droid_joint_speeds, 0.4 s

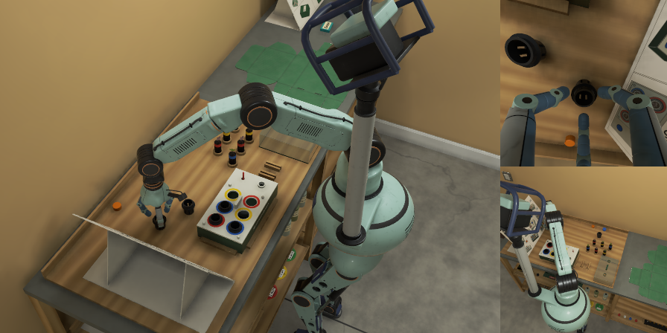R joints -36 51 68 -3 56 -35, 510 371 933, 0 0 -100, 30 95 0, 49, tips 0 -32 147, 28 16 147, -28 16 147. Torso joints 314. Base. Camera -213 1238 2313, 29 -63 -72, -90 -44 2

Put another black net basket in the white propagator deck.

[0.00, 0.03, 0.00, 0.00, -0.03, 0.00, 0.70, 0.000, 0.002, 0.001, 0.002, 0.000, 0.002, -0.003, 0.000, 0.002, 0.000, 0.000, 0.000, 0.000]
